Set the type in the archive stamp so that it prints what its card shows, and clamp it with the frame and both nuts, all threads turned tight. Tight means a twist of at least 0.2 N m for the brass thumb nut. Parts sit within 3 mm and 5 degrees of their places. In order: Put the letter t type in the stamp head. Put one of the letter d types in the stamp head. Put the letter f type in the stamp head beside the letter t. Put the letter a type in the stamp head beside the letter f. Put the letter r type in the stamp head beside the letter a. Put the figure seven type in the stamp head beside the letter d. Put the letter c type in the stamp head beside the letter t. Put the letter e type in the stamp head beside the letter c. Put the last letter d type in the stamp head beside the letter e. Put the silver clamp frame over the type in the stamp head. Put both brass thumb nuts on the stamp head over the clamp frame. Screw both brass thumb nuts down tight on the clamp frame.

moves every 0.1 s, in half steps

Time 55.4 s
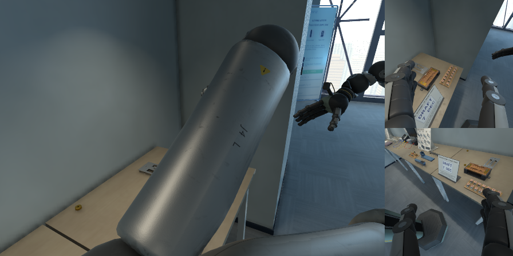C522 R614570443423556469470511595126t500425645i523574647m500574647r477574647e727563429 L526535393504543590600500495126t500576645i523426647m500426647r477426647e489541273

R500498497 L500498497
R500494497 L500496497
R501486499e500486500 L500486497e499488501
R503476497e500474500 L503474497e500476500
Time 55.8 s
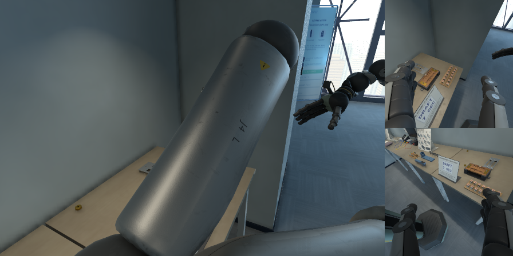C522 R614568443423556469470511595126t500425645i523574647m500574647r477574647e727562429 L526533393505543590600500495126t500576645i523426647m500426647r477426647e489540273

R502464496e500464500 L503464497e499466501
R502456496e500454500 L502456496e500460503
R501446499e501446501 L500446497e500454506
R501454499e501452501 L500454497e500460506
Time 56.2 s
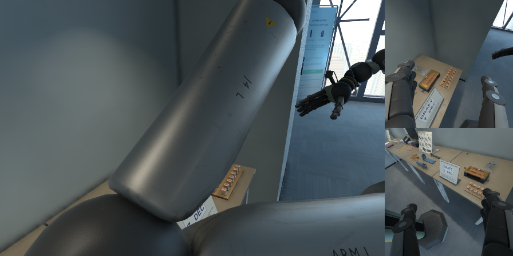C522 R614559443423556469470511595126t500425645i523574647m500574647r477574647e727553429 L526525392505543590600500495126t500576645i523426647m500426647r477426647e489531274

R500462497e500460500 L500462497e500466503
R500466497e500464500 L501468499e500468500
R500468497e500466500 L501468499e499468499
R503464497e500462500 L500464497e499466501
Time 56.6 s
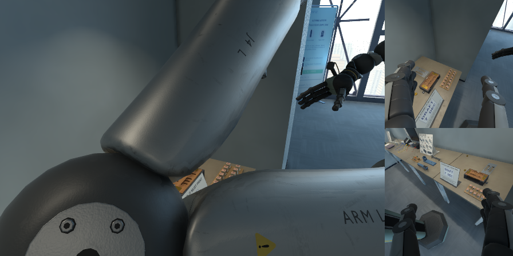C522 R614552443423556469470511595126t500425645i523574647m500574647r477574647e727545429 L526517393505543590600500495126t500576645i523426647m500426647r477426647e489523274

R503458497e500456500 L502458496e499460501
R500452497e500452500 L502452496e499456501
R500458497e500456500 L500456497e500458500
R500460497e500456500 L500460497e499460501
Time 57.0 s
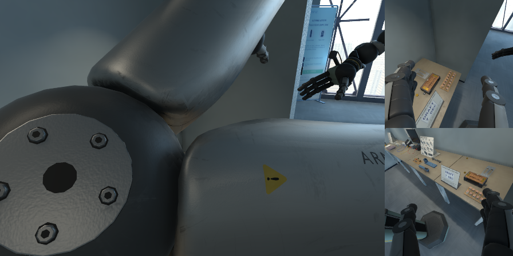C522 R614541443423556469470511595126t500425645i523574647m500574647r477574647e727536429 L526507393505543590600500495126t500576645i523426647m500426647r477426647e489514274

R500456497e500454500 L500458497e499460501
R502452496e500452500 L501454499e499456501
R503454497e500452500 L502454496e500456500
R503456497e500454500 L502454496e500456500
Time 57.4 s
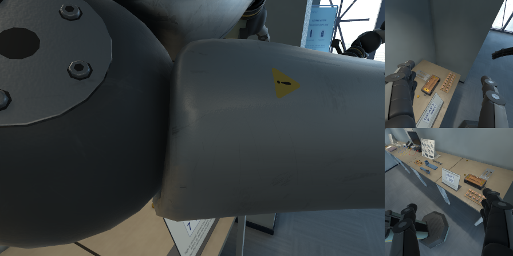C522 R614533443423556469470511595126t500425645i523574647m500574647r477574647e727526429 L526498393505543590600500495126t500576645i523426647m500426647r477426647e489505274

R500456497e500452500 L500454497e500456500
R500462497e500458500 L501460499e500460500
R500468497e500464500 L500470497e500466497
R502480496e500478500 L502482496e500480497
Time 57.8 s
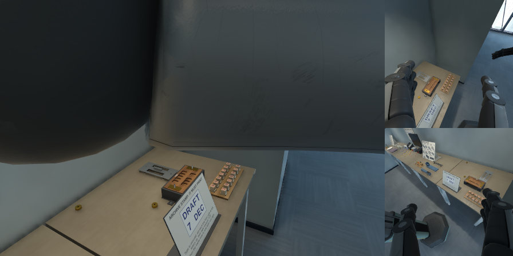C522 R614524443423556469470511595126t500425645i523574647m500574647r477574647e727518429 L526490393504543590600500495126t500576645i523426647m500426647r477426647e489496273

Re500490500 Le500492500
hold
hold
R501498499
B502500501
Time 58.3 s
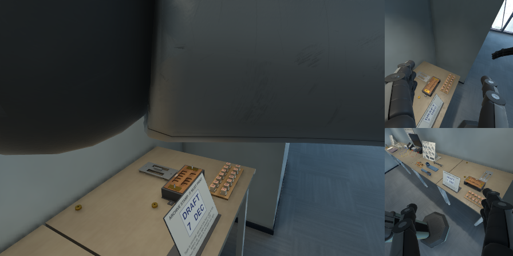C522 R614524443423556469470511595126t500425645i523574647m500574647r477574647e727517429 L526489393504543590600500495126t500576645i523426647m500426647r477426647e489495273

B507500502
B514499503
B520499505
B526499507
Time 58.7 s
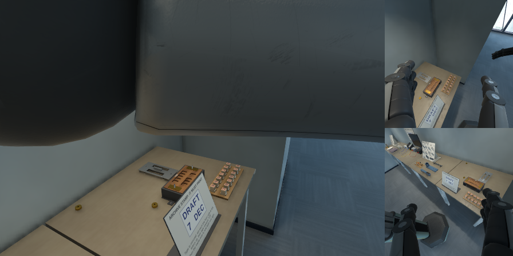C522 R610524447423556468469511594126t500425645i523574647m500574647r477574647e723517434 L523489395503543590600500496126t500576645i523426647m500426647r477426647e487495276

B533499508
B538498510
B542498511
L500498497 B547498512
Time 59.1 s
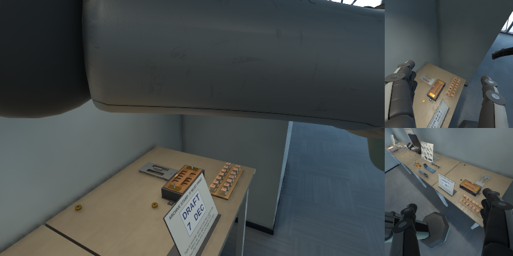C522 R596524460424556466466511593126t500425645i523574647m500574647r477574647e710517449 L510489405501543590600500499126t500576645i523426647m500426647r477426647e478495285

B551498513
B554498514
B556498515
B558498515
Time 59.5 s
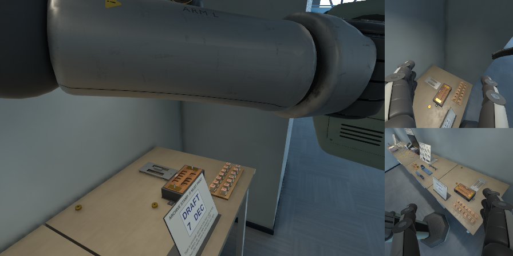C522 R576524477426556463462511592126t500425645i523574647m500574647r477574647e690517471 L493490419497543590600500503126t500576645i523426647m500426647r477426647e466495297

B561498516
B560498516
B560498516
B560498516
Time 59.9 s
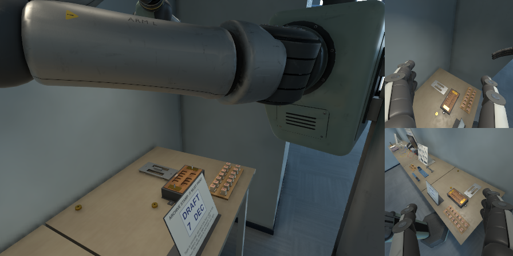C522 R553524495428556459458511590126t500425645i523574647m500574647r477574647e667517495 L472489433493543590600500508126t500576645i523426647m500426647r477426647e451495310

B558498515
B554497514
B553497514
B549498513
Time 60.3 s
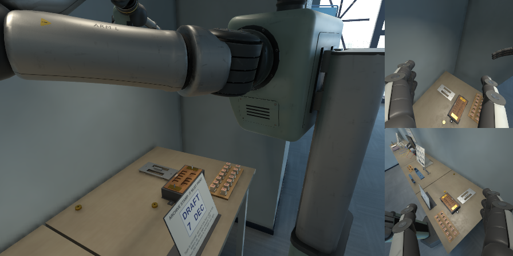C522 R530524511430556456454511588126t500425645i523574647m500574647r477574647e644517516 L452489445489543590599500512126t500576645i523426647m500426647r477426647e437495321

B544499511
B538499510
B534498509
B528498507
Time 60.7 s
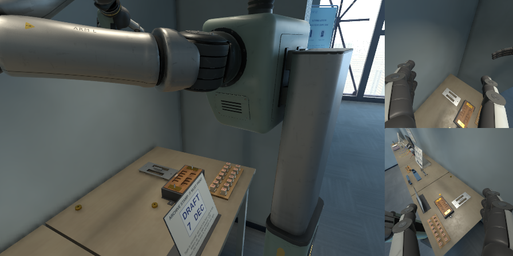C522 R514524521431556454451511587126t500425645i523574647m500574647r477574647e627518530 L438489454486543589599500515126t500576645i523426647m500426647r477426647e427495329

B522499506
B515500504
B509500502
hold
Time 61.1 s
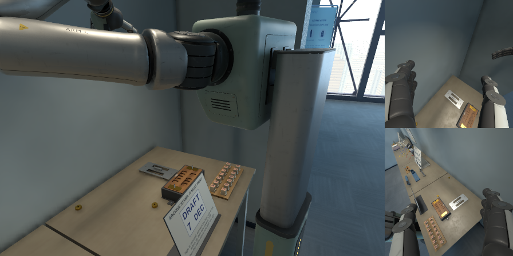C522 R507524526432556453450511586126t500425645i523574647m500574647r477574647e620518535 L432489457485543589599500517126t500576645i523426647m500426647r477426647e422495332

hold
hold
hold
hold
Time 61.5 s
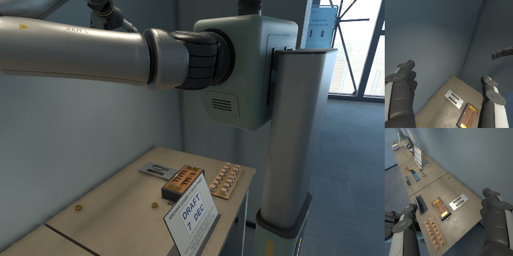C522 R507524525432556453450511586126t500425645i523574647m500574647r477574647e620517535 L432489456485543589599500517126t500576645i523426647m500426647r477426647e422495332

hold
E488512
E463536
E435563
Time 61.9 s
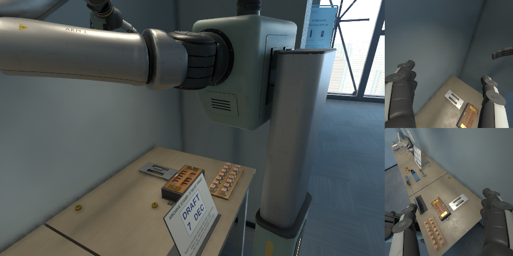C522 R507524526432556453450511586126t500425645i523574647m500574647r477574647e620517535 L432489457485543589599500517126t500576645i523426647m500426647r477426647e422495332

E420577
E427571
E452547
hold
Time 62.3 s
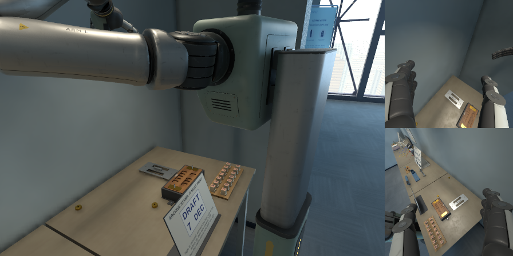C522 R507524526432556453450511586126t500425645i523574647m500574647r477574647e620517535 L432489457485543589599500517126t500576645i523426647m500426647r477426647e422495332

hold
hold
hold
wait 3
Ri500506498r500506498
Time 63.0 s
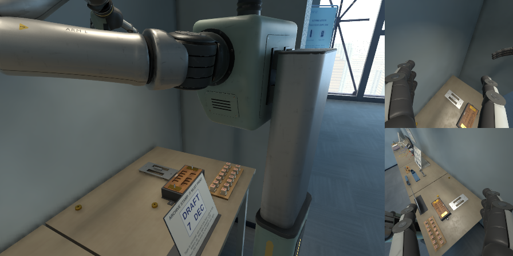C522 R507524526432556453450511586126t500425645i523574647m500574647r477574647e620517535 L432489457485543589599500517126t500576645i523426647m500426647r477426647e422495332

Ri500516492r500516492
Ri500516492r500516492
Ri500521486r500521486
Ri500515489r500515489
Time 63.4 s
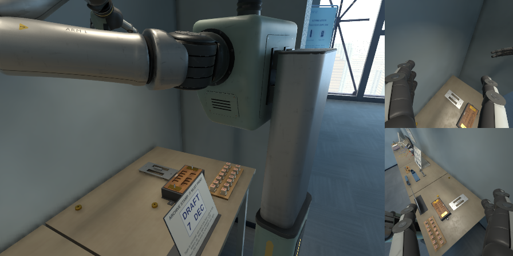C522 R507524526432556453450511586126t500425645i523592638m500574647r477592638e620517535 L432489457485543589599500517126t500576645i523426647m500426647r477426647e422495332

Ri500511491r500511491
hold
hold
R501518496501500498500t500502500m500498500
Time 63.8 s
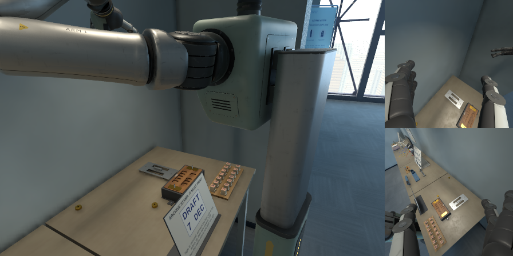C522 R507524526432556453450511586126t500424645i523602629m500574647r477602629e620517535 L432489457485543589599500517126t500576645i523426647m500426647r477426647e422495332

R498542493505500496500t500506500m500495500
R496568492509498492500t500509500m500492500
R496588489510496490500t500510500m500490500
R498596483512496491500t500510500m500490500
